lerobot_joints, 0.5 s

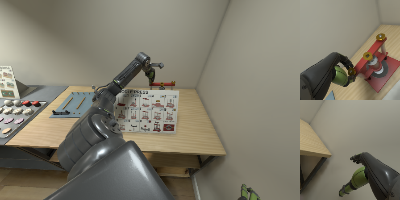R joints 26 47 -90 129 -47 -86 96, 368 -135 71, 58 0 -81, 81 -2 58, 96, tips 15 -12 123, 21 106 124, 4 106 125, -13 107 122, -28 104 102. L joints 29 62 -1 88 44 -85 28, 489 569 240, -1 0 -100, -84 -54 1, 22, tips 16 -30 124, 23 -67 125, 6 -67 125, -10 -40 65, -22 -39 59. Torso joints 452. Base. Head 51 43. Camera 75 66 647, 46 57 -68, 78 -63 0
{"right_j1.pos": 26.4, "right_j2.pos": 46.6, "right_j3.pos": -90.2, "right_j4.pos": 129.2, "right_j5.pos": -46.8, "right_j6.pos": -85.6, "right_j7.pos": 96.2, "right_grip.pos": 100, "right_thumb_x.pos": 14.9, "right_thumb_y.pos": -12.1, "right_thumb_z.pos": 123.0, "right_index_x.pos": 21.1, "right_index_y.pos": 105.7, "right_index_z.pos": 124.2, "right_middle_x.pos": 3.9, "right_middle_y.pos": 106.4, "right_middle_z.pos": 125.3, "right_ring_x.pos": -12.6, "right_ring_y.pos": 106.7, "right_ring_z.pos": 121.6, "right_little_x.pos": -28.2, "right_little_y.pos": 104.4, "right_little_z.pos": 102.2, "left_j1.pos": 28.7, "left_j2.pos": 62.4, "left_j3.pos": -0.6, "left_j4.pos": 88.3, "left_j5.pos": 43.5, "left_j6.pos": -85.1, "left_j7.pos": 27.6, "left_grip.pos": 23, "left_thumb_x.pos": 16.2, "left_thumb_y.pos": -29.5, "left_thumb_z.pos": 124.4, "left_index_x.pos": 23.5, "left_index_y.pos": -66.8, "left_index_z.pos": 125.3, "left_middle_x.pos": 6.3, "left_middle_y.pos": -67.1, "left_middle_z.pos": 125.3, "left_ring_x.pos": -9.9, "left_ring_y.pos": -40.2, "left_ring_z.pos": 65.2, "left_little_x.pos": -21.6, "left_little_y.pos": -39.2, "left_little_z.pos": 58.7, "t1.pos": 451.6, "forward.pos": 0.0, "left.pos": 0.0, "turn_left.pos": 0.0, "pan.pos": 51.3, "tilt.pos": 42.5}

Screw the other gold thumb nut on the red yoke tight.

{"right_j1.pos": 26.4, "right_j2.pos": 46.7, "right_j3.pos": -90.2, "right_j4.pos": 129.2, "right_j5.pos": -46.6, "right_j6.pos": -85.6, "right_j7.pos": 96.2, "right_grip.pos": 100, "right_thumb_x.pos": 14.9, "right_thumb_y.pos": -12.0, "right_thumb_z.pos": 123.1, "right_index_x.pos": 21.1, "right_index_y.pos": 105.6, "right_index_z.pos": 124.3, "right_middle_x.pos": 3.9, "right_middle_y.pos": 106.3, "right_middle_z.pos": 125.3, "right_ring_x.pos": -12.6, "right_ring_y.pos": 106.7, "right_ring_z.pos": 121.6, "right_little_x.pos": -28.2, "right_little_y.pos": 104.3, "right_little_z.pos": 102.2, "left_j1.pos": 44.5, "left_j2.pos": 61.4, "left_j3.pos": -5.0, "left_j4.pos": 60.5, "left_j5.pos": 76.3, "left_j6.pos": -88.7, "left_j7.pos": -46.8, "left_grip.pos": 6, "left_thumb_x.pos": 16.5, "left_thumb_y.pos": -34.8, "left_thumb_z.pos": 123.2, "left_index_x.pos": 23.5, "left_index_y.pos": -65.1, "left_index_z.pos": 124.9, "left_middle_x.pos": 6.3, "left_middle_y.pos": -65.8, "left_middle_z.pos": 124.8, "left_ring_x.pos": -9.9, "left_ring_y.pos": -40.2, "left_ring_z.pos": 62.2, "left_little_x.pos": -21.0, "left_little_y.pos": -39.8, "left_little_z.pos": 55.9, "t1.pos": 451.1, "forward.pos": 0.0, "left.pos": 0.0, "turn_left.pos": 0.0, "pan.pos": 51.1, "tilt.pos": 42.4}
